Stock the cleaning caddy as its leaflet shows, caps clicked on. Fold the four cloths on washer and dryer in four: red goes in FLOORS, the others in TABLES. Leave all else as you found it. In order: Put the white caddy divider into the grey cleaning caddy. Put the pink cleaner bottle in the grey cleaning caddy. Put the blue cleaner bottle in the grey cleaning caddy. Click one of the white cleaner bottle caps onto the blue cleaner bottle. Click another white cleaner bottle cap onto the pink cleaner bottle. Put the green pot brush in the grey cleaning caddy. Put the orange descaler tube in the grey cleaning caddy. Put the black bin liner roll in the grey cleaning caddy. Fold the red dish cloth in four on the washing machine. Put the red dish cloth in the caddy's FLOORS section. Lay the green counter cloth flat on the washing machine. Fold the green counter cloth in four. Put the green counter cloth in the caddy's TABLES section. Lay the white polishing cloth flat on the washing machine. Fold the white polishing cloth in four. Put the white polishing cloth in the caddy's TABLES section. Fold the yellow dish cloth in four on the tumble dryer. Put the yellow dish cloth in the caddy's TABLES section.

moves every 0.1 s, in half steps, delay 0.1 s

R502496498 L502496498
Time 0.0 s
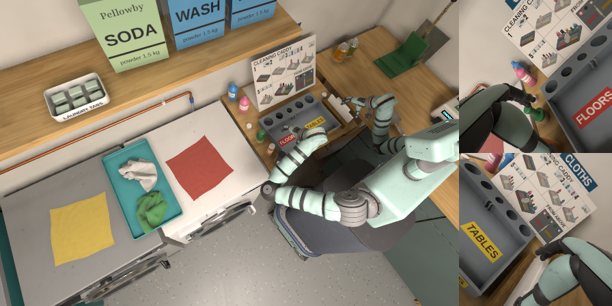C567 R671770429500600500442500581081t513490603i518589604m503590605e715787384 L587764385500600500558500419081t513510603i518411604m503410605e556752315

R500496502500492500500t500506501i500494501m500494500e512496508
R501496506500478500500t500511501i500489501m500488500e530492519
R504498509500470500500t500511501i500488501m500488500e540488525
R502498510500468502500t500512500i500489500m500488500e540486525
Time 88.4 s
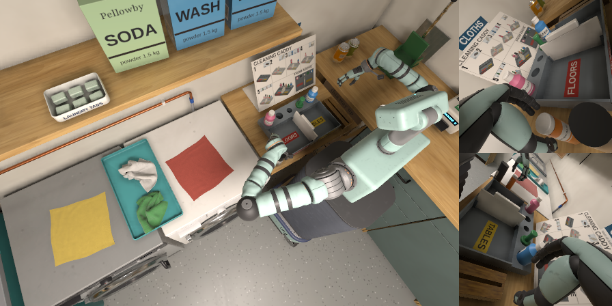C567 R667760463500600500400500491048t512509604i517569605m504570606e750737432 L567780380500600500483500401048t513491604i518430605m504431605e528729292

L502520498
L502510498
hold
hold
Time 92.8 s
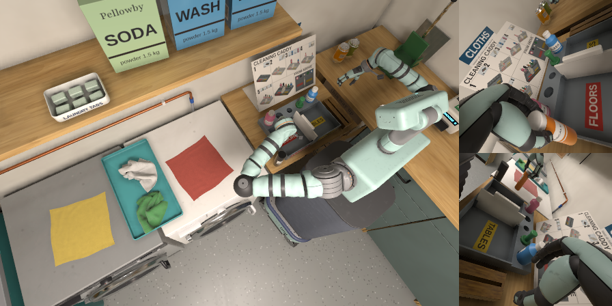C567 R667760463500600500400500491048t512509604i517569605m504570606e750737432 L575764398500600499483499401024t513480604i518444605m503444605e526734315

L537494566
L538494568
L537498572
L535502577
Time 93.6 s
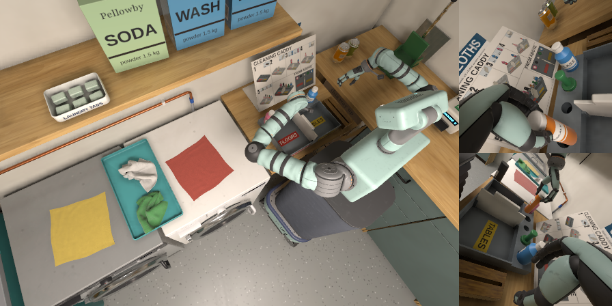C567 R667760463500600500400500491048t512509604i517569605m504570606e750737432 L592765431499600499483499401024t513480604i518444605m503444605e539739353

L530510557
L523516532
L520522519
L519522515t500488497i500508498m501504499
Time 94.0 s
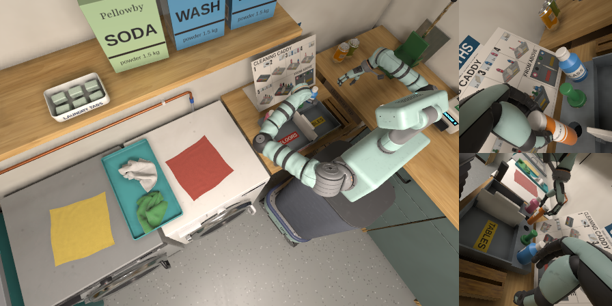C567 R668760463500600500400500491048t512509604i517569605m504570606e750737432 L598768443499600499483499401024t513480604i518444605m503444605e547740364

L512514510t500489497i500507498m501503499
hold
hold
hold
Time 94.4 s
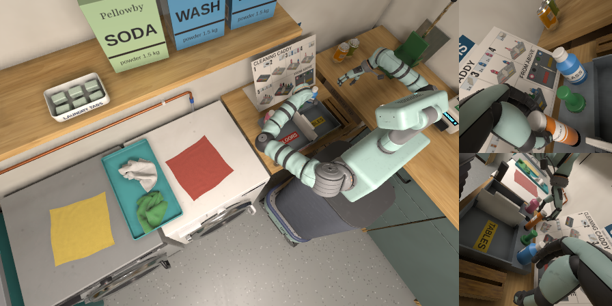C567 R667760463500600500400500491048t512509604i517569605m504570606e750737432 L601771445499600500483500401024t512480604i518444605m504444605e550742366

hold
hold
L499498496
L499498494
hold
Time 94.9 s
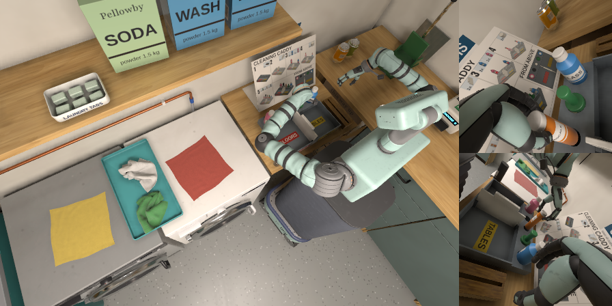C567 R667760463500600500400500491048t512509604i517569605m504570606e750737432 L600771445500600500483500401024t512480604i518444605m504444605e550742366

hold
L500500498502500500500
L500504498504500499500
L500506498
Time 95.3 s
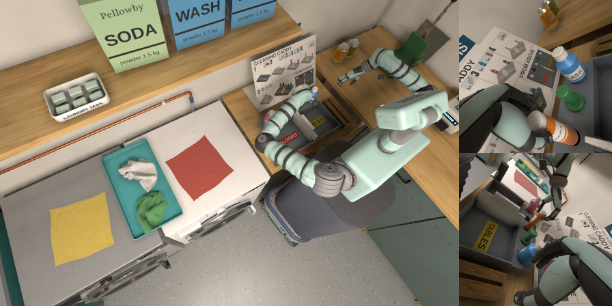C567 R667760463500600500400500491048t512509604i517569605m504570606e750737432 L600772445500600501483501401024t512480604i518444605m504444605e550743365

L500508498t502489498
L500508498
L499508496
L499506496
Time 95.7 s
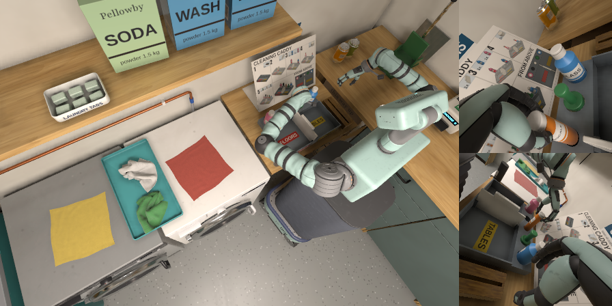C567 R667760463500600500400500491048t512509604i517569605m504570606e750737432 L600774445500600501483501401024t512481604i518444605m504444605e550744364

L500506498
hold
hold
hold
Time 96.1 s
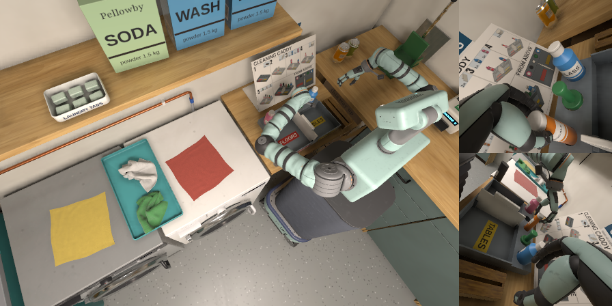C567 R667760463500600500400500491048t512509604i517569605m504570606e750737432 L600776445500600501483501401024t512481604i518444605m504444605e551745364

L499502496
L499510496
L499512496
L499512496
L499512496
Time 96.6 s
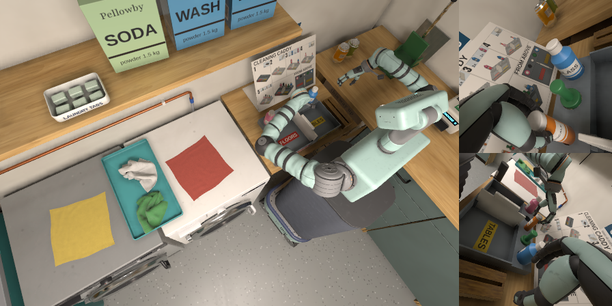C567 R667760463500600500400500491048t512509604i517569605m504570606e750737432 L600778445500600501483501401024t512481604i518444605m504444605e551747363

L501512496
L500510498
L500506498
L499502496
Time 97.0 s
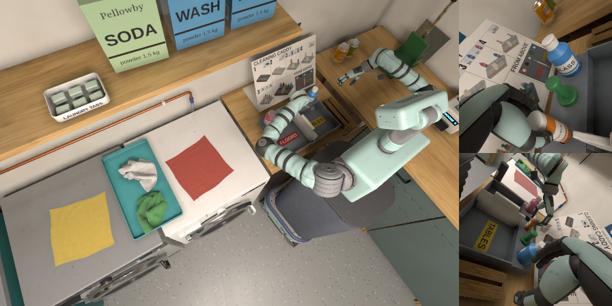C567 R667760463500600500400500491048t512509604i517569605m504570606e750737432 L600782445500600502483501401024t512481604i518444605m504444605e551748363

hold
hold
hold
Lt501494499i499503499m500502499
Lt500501500i500500501m500501500
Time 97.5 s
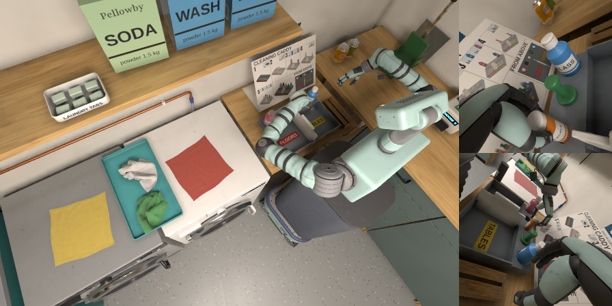C567 R667760463500600500400500491048t512509604i517569605m504570606e750737432 L600782445500600502483502401024t512481604i518444605m504444605e551749363

Li500499500m500499500
Lt500502500i500499500m500498500
Lt500502500i500498499m500497500
Lt500503500i500497500m500497500
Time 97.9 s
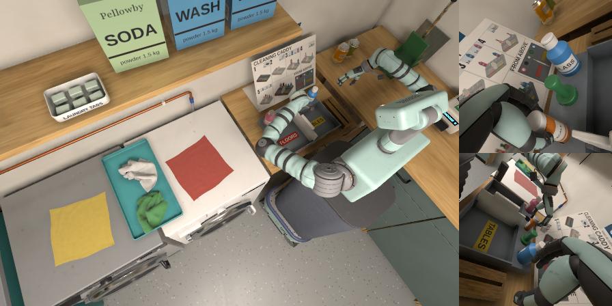C567 R667760463500600500400500491048t512509604i517569605m504570606e750737432 L600782445500600501483501401028t512483604i518442605m504442605e551749363

L500498498t500508500i500491500m500490500
Li500490500m500489500
hold
hold
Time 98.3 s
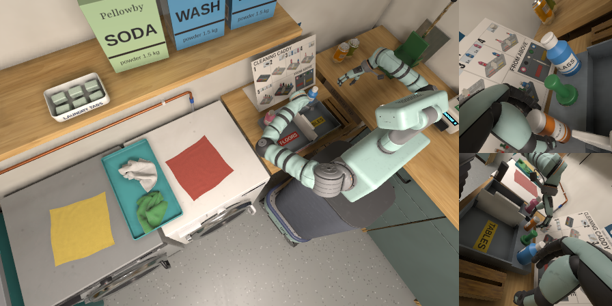C567 R667760463500600500400500491048t512509604i517569605m504570606e750737432 L600782445500600501483501401044t512489604i518433605m504433605e552749363

hold
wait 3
L499478496t500505500i500495500m500495500
L499458496
L497452496
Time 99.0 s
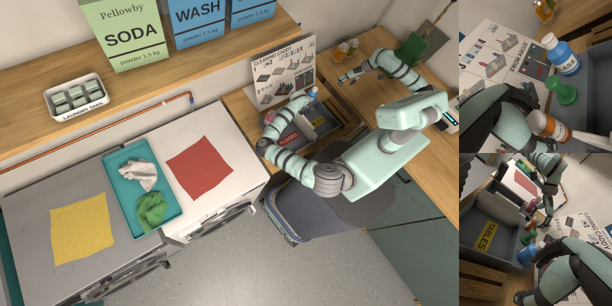C567 R667760463500600500400500491048t512509604i517569605m504570606e750737432 L600781445500600501483501401049t512491604i518430605m504429605e551748363

L497452493
L496456478
L493460463
L489464455
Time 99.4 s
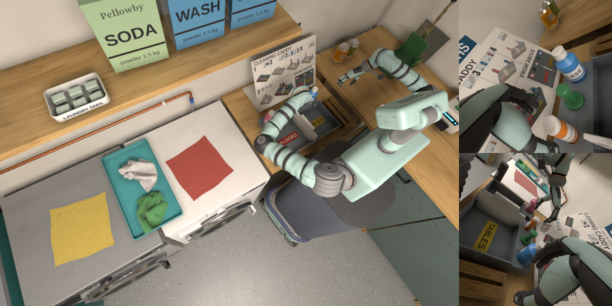C567 R668760463500600500400500491048t512509604i517569605m504570606e750737432 L600771443500600502484502401057t512495604i518426605m504425605e549743363

L487466454
L470478443
L454492432
L447498425
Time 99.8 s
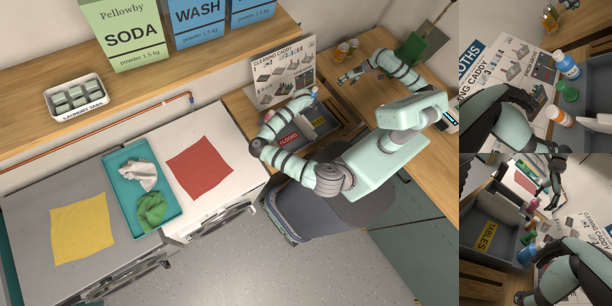C567 R668760463500600500400500491048t512509604i517569605m504570606e750737432 L596765433500600502484502401057t512495604i518426605m504425605e541740357

L446498423e460504420
L446498423
L446500423
L446500423
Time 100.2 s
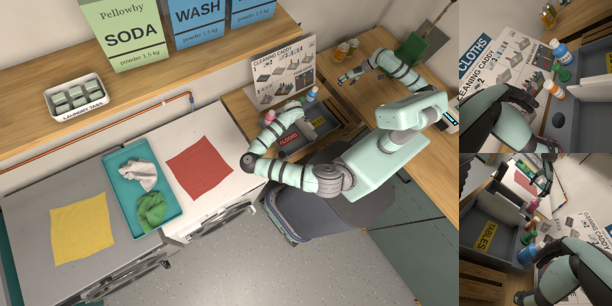C567 R667760463500600500400500491048t512509604i517569605m504570606e750737432 L584765416500600502484502401057t512495604i518426605m504425605e532740339

L445498425
L445498425
L449500428
L469498455
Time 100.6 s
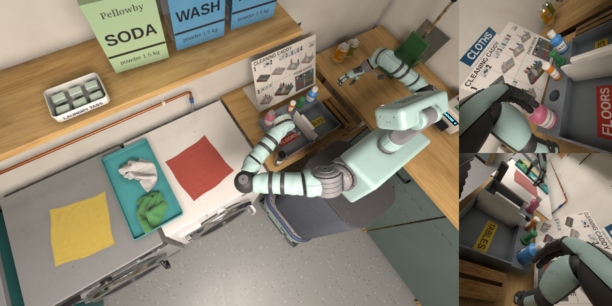C567 R667760463500600500400500491048t512509604i517569605m504570606e750737432 L572765400500600502483502401057t512495604i518426605m504425605e526736317

hold
hold
hold
hold
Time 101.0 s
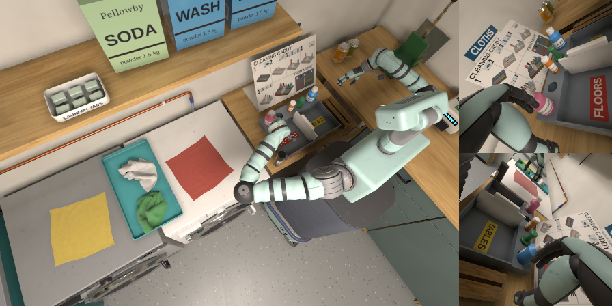C567 R667760463500600500400500491048t512509604i517569605m504570606e750737432 L568765395500600502483502401057t512495604i518426605m504425605e526733309

hold
B496500500
L499498496 B484500500
B469500501
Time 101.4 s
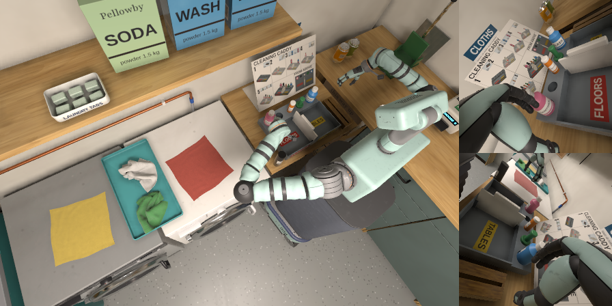C567 R667760463500600500400500491048t512509604i517569605m504570606e750737431 L568765395500600501483501401057t512495604i518426605m504425605e526733308

B457500501
B451500501
B453500500
B463500500
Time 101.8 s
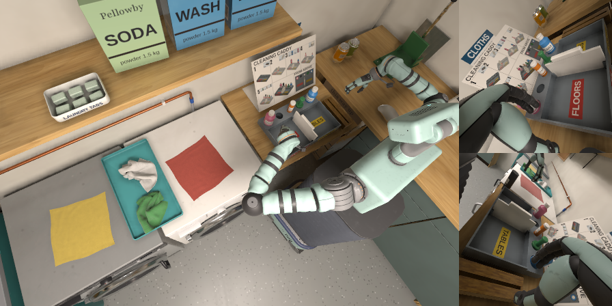C567 R678760448500600500400500490048t512509604i517569605m504570606e761737417 L578765380500600502484502401057t512495604i518426605m504425605e536733294

B478500500
hold
hold
hold
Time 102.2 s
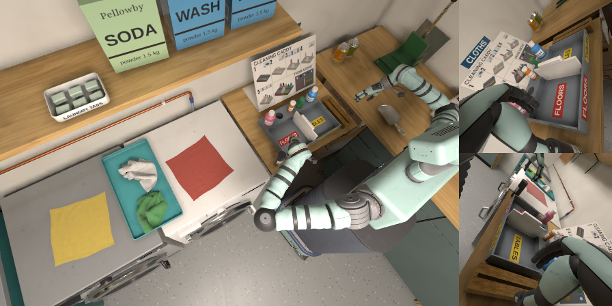C567 R685760438499600500400499490048t512509604i517569605m504570606e766737409 L585764370499600502484502401057t512495604i518426605m504425605e543733286

hold
hold
hold
hold
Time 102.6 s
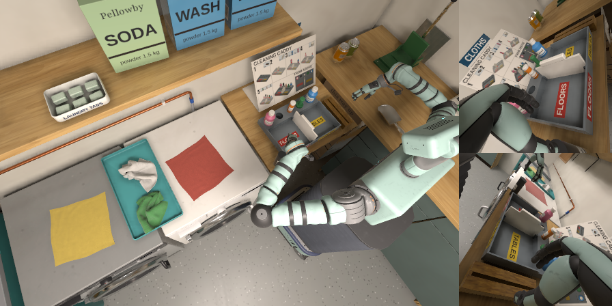C567 R683760440500600500400500490048t512509604i517569605m504570606e766737409 L584765372500600501484501401057t512495604i518426605m504425605e542733286

hold
hold
hold
L488510488500504500500
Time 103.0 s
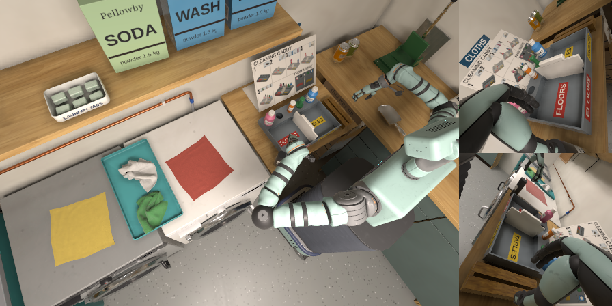C567 R683761440500600500400500490048t512509604i517569605m504570606e766737409 L584765372500600501484501401057t512495604i518426605m504425605e542733286

L476524480498510500500
L469530479498512500500
L470530481500512500500
L481528487
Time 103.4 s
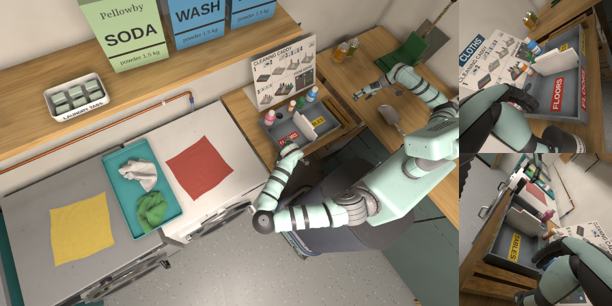C567 R684760440500600500400500490048t512509604i517569605m504570606e766737409 L580770369500600500478500402057t512495604i518426605m504425605e543734280

L495526495498502500500
L502524500
L502524500
L500524498
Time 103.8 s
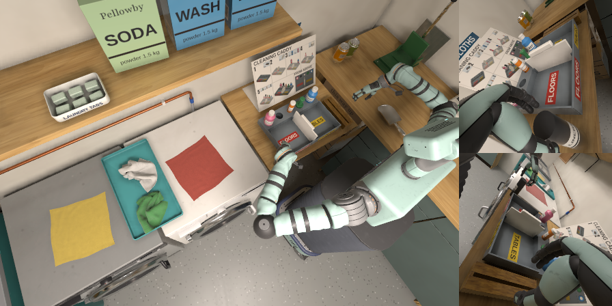C567 R683760440500600500400500490048t512509604i517569605m504570606e766737409 L577776368500600500475500403057t512495604i518426605m504425605e544736277

L501522496
L502512498
hold
hold
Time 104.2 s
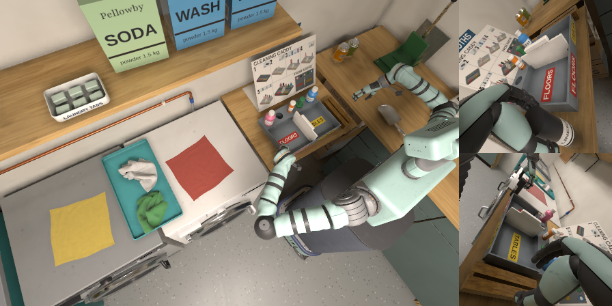C567 R683760440500600500400500490048t512509604i517569605m504570606e766737409 L577781368500600500475500403057t512495604i518426605m504425605e545739277

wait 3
L502498498
hold
hold
Lt500496500i500504500m500503500
Lt500494500i500506500m500505500
hold
Lt500495500i500505500m500505500
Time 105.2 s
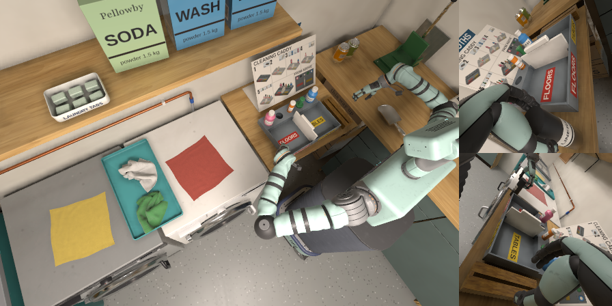C567 R683760440500600500400500490048t512509604i517569605m504570606e766737409 L578781368500600500475500403050t512492604i518430605m504429605e545740277

Lt500495500i500505500m500505500
Li500505500m500505500
Lt500496500i500505500m500505500
Lt500496500i500505500m500505500
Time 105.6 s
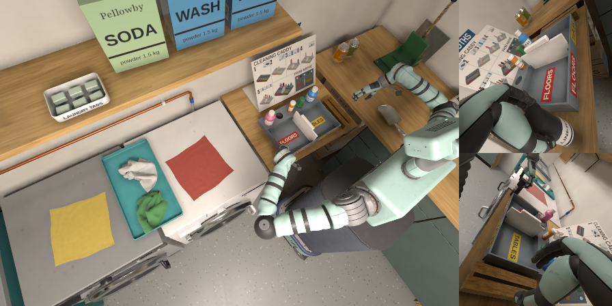C567 R683760440500600500400500490048t512509604i517569605m504570606e766737409 L578781368500600500475500403040t512487604i518436605m504434605e545740277

Lt500501500i500505500m500505500
Li500499500m500505500
Lm500505500
Lt501498500i499501500m499500500
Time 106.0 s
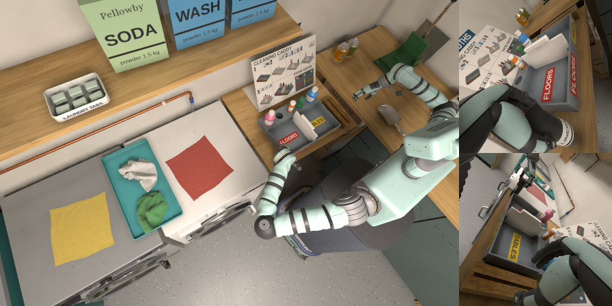C567 R683760440500600500400500490048t512509604i517569605m504570606e766737409 L578781368500600500475500403037t512488605i518438605m504439606e545740277

Lt501493499i499505499m500501499
Lt501490499i500507499m500501499
Lt500492499i500505499
Lt500492499i500505499m500503499
